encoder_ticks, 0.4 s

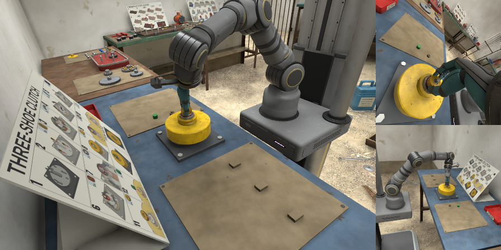R joints 13 32 38 75 -43 109 139, 474 2 104, 0 0 -100, -44 -90 0, 25, tips 13 20 105, 21 57 105, 5 58 105. Torso joints 368. Base. Camera 731 495 405, -39 -75 -54, -86 51 -8
2196,2409,2482,2896,1556,3283,3625,25,13,20,105,21,57,105,5,58,105,368,0,0,2048

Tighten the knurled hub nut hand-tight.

2241,2332,2517,3010,1516,3168,3482,28,13,19,105,20,58,105,5,59,105,368,0,0,2048
